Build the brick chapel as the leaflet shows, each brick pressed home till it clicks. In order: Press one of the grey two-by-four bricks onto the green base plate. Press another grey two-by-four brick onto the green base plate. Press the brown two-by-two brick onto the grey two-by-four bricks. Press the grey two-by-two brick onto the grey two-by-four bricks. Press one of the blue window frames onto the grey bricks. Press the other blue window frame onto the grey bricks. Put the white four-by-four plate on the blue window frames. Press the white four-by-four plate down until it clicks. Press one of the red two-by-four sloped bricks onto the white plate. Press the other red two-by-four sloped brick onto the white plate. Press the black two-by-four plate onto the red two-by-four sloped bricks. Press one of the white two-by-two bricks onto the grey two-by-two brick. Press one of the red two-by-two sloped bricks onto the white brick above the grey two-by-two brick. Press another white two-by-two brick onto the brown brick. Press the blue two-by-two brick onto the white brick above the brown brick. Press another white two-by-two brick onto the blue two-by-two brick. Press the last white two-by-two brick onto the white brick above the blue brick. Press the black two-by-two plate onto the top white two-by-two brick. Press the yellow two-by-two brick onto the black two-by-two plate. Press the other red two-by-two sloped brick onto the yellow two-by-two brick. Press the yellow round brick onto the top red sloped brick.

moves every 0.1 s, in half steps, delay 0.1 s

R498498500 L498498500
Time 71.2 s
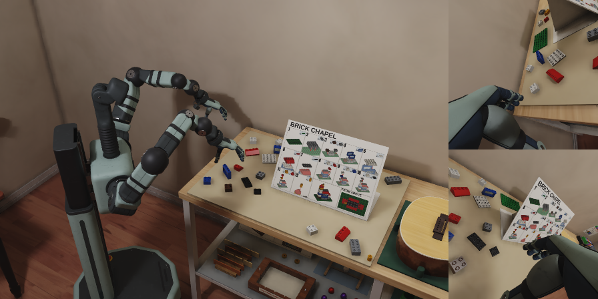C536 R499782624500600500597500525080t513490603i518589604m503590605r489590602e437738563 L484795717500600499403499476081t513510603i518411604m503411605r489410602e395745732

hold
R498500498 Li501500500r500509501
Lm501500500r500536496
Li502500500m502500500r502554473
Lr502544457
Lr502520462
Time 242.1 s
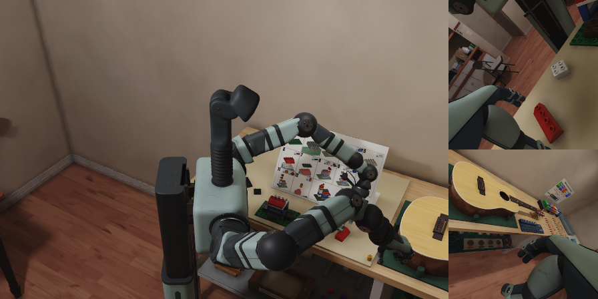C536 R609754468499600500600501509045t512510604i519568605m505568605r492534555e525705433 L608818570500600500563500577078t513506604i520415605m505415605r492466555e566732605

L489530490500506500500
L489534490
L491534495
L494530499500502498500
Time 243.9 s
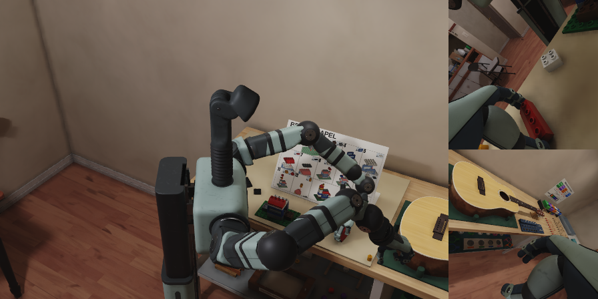C536 R609754468499600500600501509045t512510604i519568605m505568605r492534555e525705433 L605829568499600500566500575062t513498604i520424605m505423605r492466555e569738603

L505456505500492498500t500499500i500501500m500500499
L509456505500482500500t501484500i500508500m500506499r500500499
L513466506500472500500t502469497i499515500m500512499r500500497
L515474508500466500500t503460492i498520499m500518497
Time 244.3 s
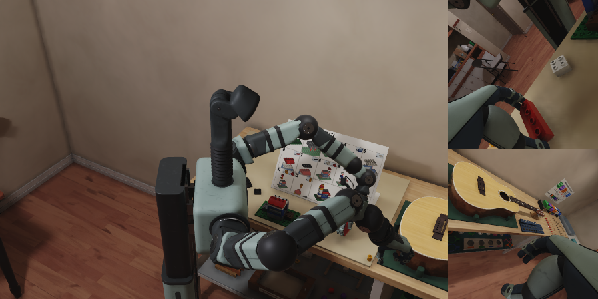C536 R609754468499600500600501509045t512510604i519568605m505568605r492534555e525705433 L607821568500600500561500579060t513497604i520425605m505424605r492466555e567734605

L517478509500464500500
L521482509500462500500i498521498m499519496r500500498
L521482507498462500500r500500498e491506533
L519482507498462500500r500500498
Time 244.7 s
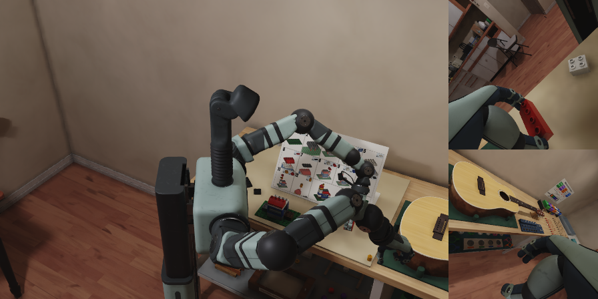C536 R609754468499600500600501509045t512510604i519568605m505568605r492534555e525705433 L612816570500600501533500594057t513495605i519425605m505425605r492466552e564732614

L519482509500464500500
L521480509500464500500t502462491i499522498r500500498
L521480509500462498500
L519482509500462498500
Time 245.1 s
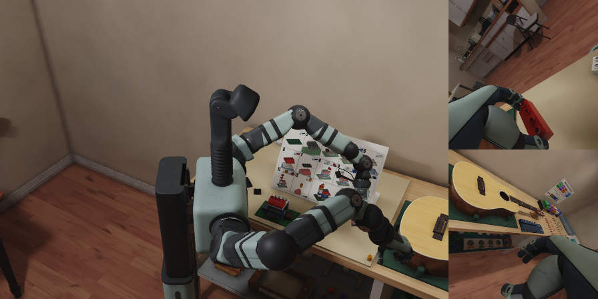C536 R609754468499600500600501509045t512510604i519568605m505568605r492534555e525705433 L617812572500600500505500600057t513495605i519425605m505425605r492466549e561731619

L519482509500462500500r500499498
L521480509500462500500
L521482509500462500500
L519482507500464500500
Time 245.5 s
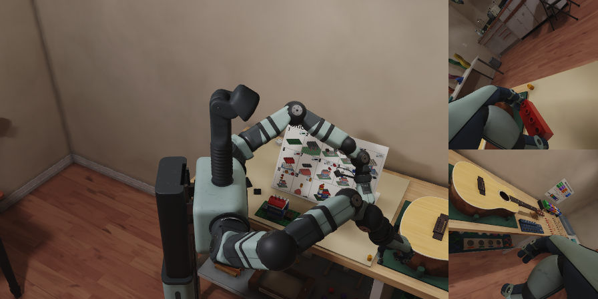C536 R609754468499600500600501509045t512510604i519568605m505568605r492534555e525705433 L622808574499600500476500597057t513495605i520425605m505425605r492465547e558729623

L519480507500464500500r500499499
L519480509500462498500
L519482509500462498500
L521480507500462500500e498500502
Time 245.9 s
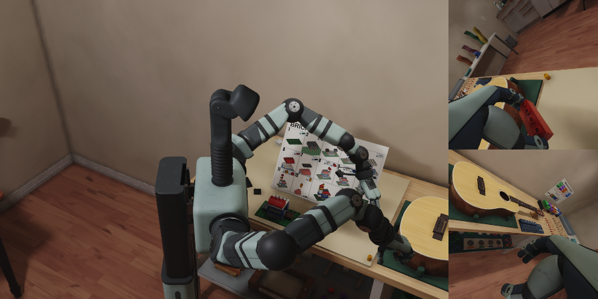C536 R609754468499600500600501509045t512510604i519568605m505568605r492534555e525705433 L627805576500600500449500586057t513495605i520425605m505425605r492464546e556727624

L521480507500464500500
L519482509500464500500
L519480509500462500500
L519482507500464498500
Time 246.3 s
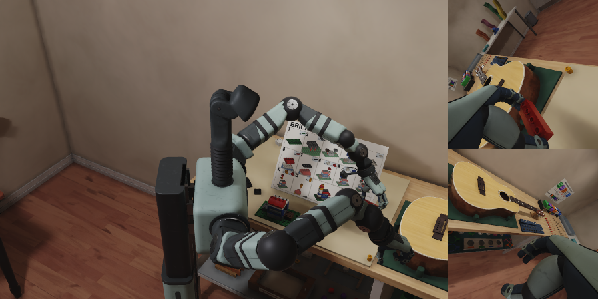C536 R609754468499600500600501509045t512510604i519568605m505568605r492534555e525705433 L632801577499600500427499568057t513495605i520425605m505425605r492464546e556726624

L515486506500472498500
L509488505500480500500
L506492503500488500500
hold
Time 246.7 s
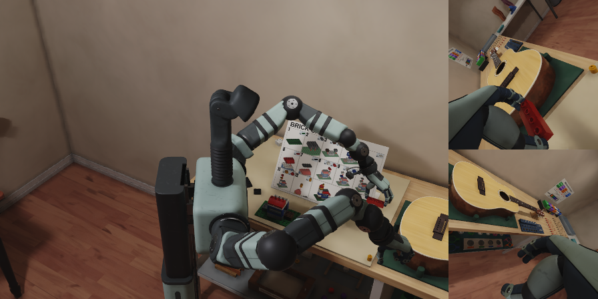C536 R609754468499600500600501509045t512510604i519568605m505568605r492534555e525705433 L635798578499600500415499553057t513495605i520425605m505425605r492464546e556724622

hold
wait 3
L496500499
hold
hold
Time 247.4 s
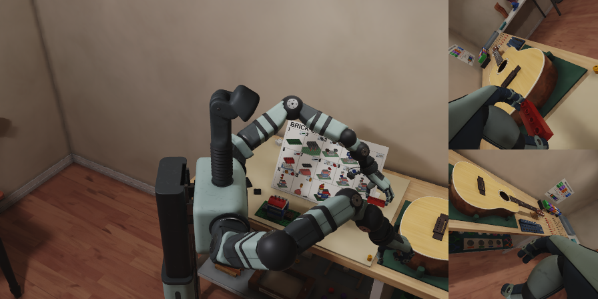C536 R609754468499600500600501509045t512510604i519568605m505568605r492534555e525705433 L635798578499600500414500552057t513495605i520425605m505425605r492464546e556724622

hold
B498500500
B491502500
B480505500
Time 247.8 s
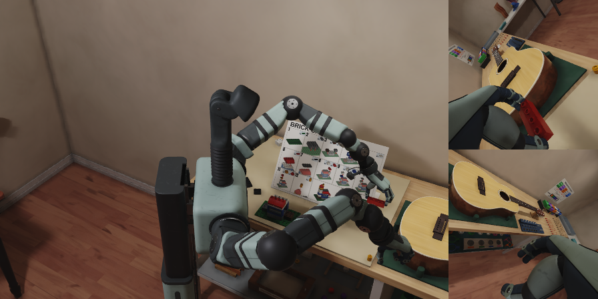C536 R609754468499600500600501509045t512510604i519568605m505568605r492534555e524705433 L635799578499600500414499552057t513495605i520425605m505425605r492464546e556724622

B470507500
B462509500
Lt501462491m500519497 B454511500
B447512500
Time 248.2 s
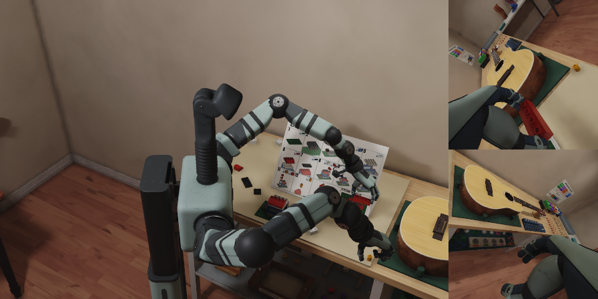C536 R591754472499600500600501509045t512510604i519568605m505568605r492534555e506705437 L617798582500600500414500552057t513495605i520425605m505425605r492464546e538724627

B442513501
B438515501
B435515500
B435515500
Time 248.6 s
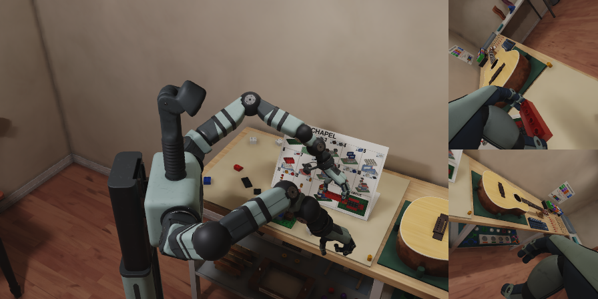C536 R564754478499600500600501509045t512510604i519568605m505568605r492534555e480705444 L591798589499600500414499552057t511495605i520425605m505425605r492464546e511724633

B437515501
B440514501
B444513500
B452511500
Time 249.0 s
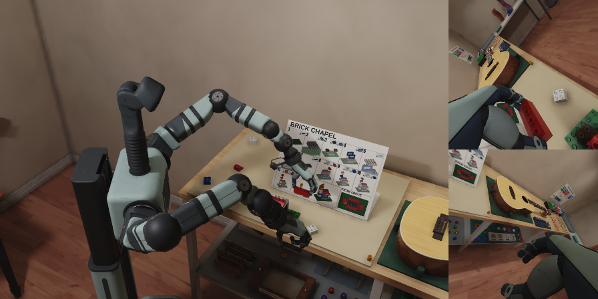C536 R537754485500600500600501509045t512510604i519568605m505568605r492534555e453705450 L563798595499600500414500551057t511495605i520425605m505425605r492464546e484724639

Lt504462491 B459509500
B466508500
B475506500
B485503500
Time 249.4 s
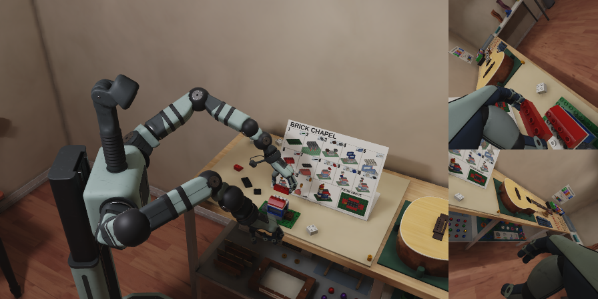C536 R521754488500600500600501509045t512510604i519568605m505568605r492534555e438705454 L548798599499600500414500551057t512495605i520425605m505425605r492464546e469725642

hold
hold
hold
hold
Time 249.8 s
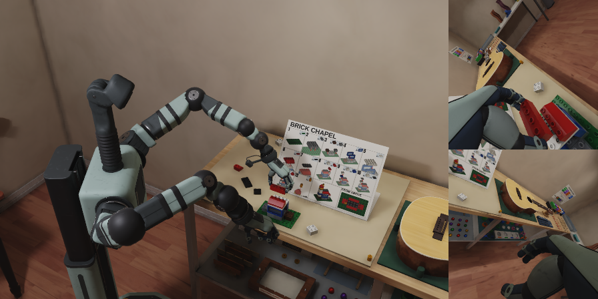C536 R521755488499600500600501509045t512510604i519568605m505568605r492534555e437705454 L548799599499600500414499551057t512495605i520425605m505425605r492464546e468725642

Lt505462491
hold
hold
hold
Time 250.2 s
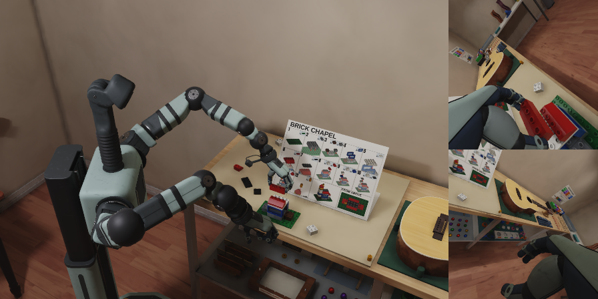C536 R520754488500600500600500509045t512510604i519568605m505568605r492534555e436705454 L546798599500600500414500551057t514495605i520425605m505425605r492464546e467724643

R500500500 L510500512
L519500521
L514514516500502498500
L503526507
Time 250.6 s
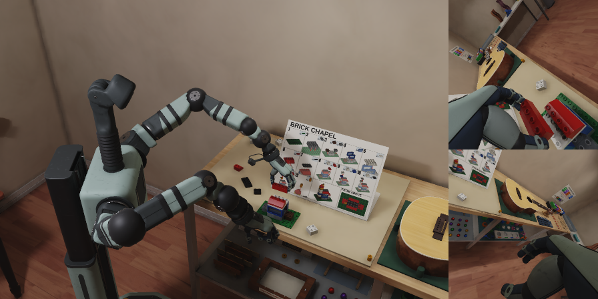C536 R520754488499600500600501509045t512510604i519568605m505568605r492534555e436705454 L550800602500600500415500552057t514495605i520425605m505425605r492464546e468726642

L500526502
L498520500
L496512499
hold
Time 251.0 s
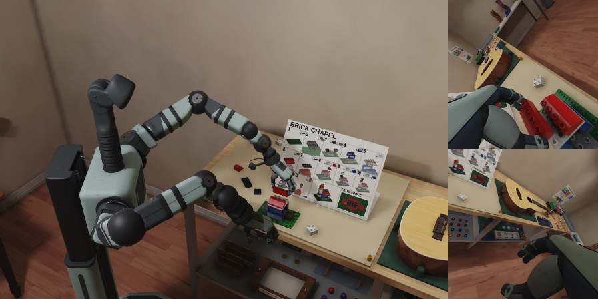C536 R520754488499600500600501509045t512510604i519568605m505568605r492534555e436705454 L550804602500600500415500552057t514495605i520425605m505425605r492464546e470728642

hold
Lt501462491
hold
hold
L496506501497500504500
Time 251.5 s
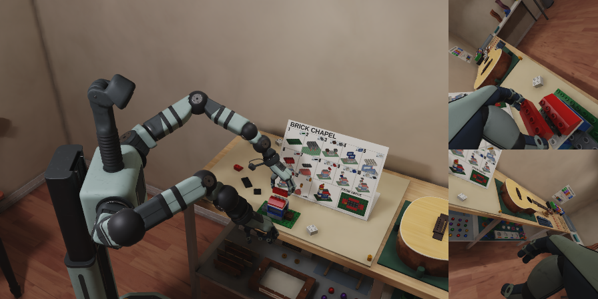C536 R520754488499600500600501509045t512510604i519568605m505568605r492534555e436705454 L550804602500600500415500552057t513495605i520425605m505425605r492464546e469728642

L494516501495500505500
L494524499495500503500
L494528497
L496520499
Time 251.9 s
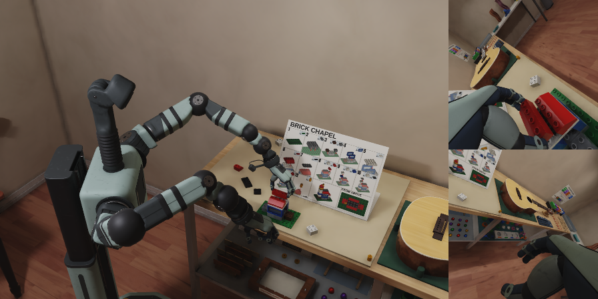C536 R520754488499600500600501509045t512510604i519568605m505568605r492534555e436705454 L549808602497600497415499552057t512495605i520425605m505425605r492464546e470731643

L496512499
L498506500
L498504500
hold
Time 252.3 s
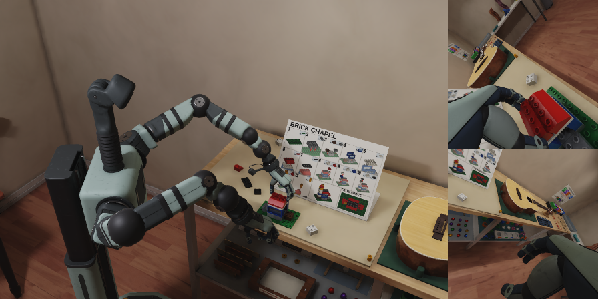C536 R520754488499600500600501509045t512510604i519568605m505568605r492534555e436705454 L549811601497600497415499552057t512495605i520425605m505425605r492464546e471732643

L498500502
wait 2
L498496502500498500500
L498492502
L498494500
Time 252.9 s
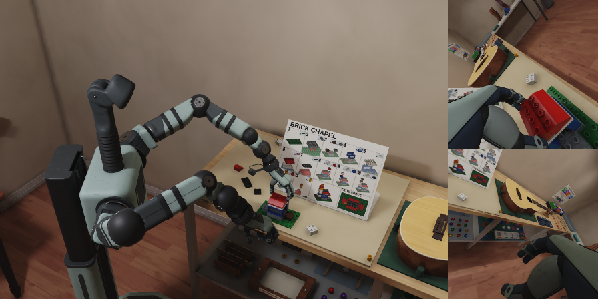C536 R520754488499600500600501509045t512510604i519568605m505568605r492534555e436705454 L549811602497600497414499551057t512495605i520425605m505425605r492464546e471732643

L498500500498500500500
L498504500
L498504500
hold
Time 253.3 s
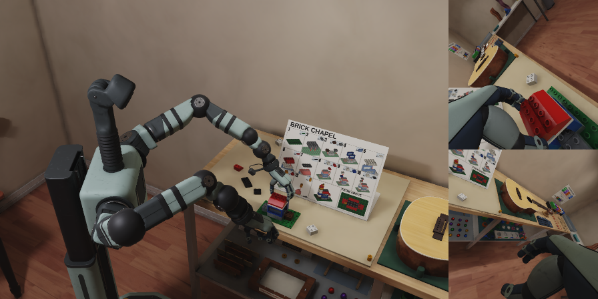C536 R520754488499600500600501509045t512510604i519568605m505568605r492534555e436705454 L549812601497600496414500551057t512495605i520425605m505425605r492464546e471733643

hold
L496508501
L495514503
L493520505
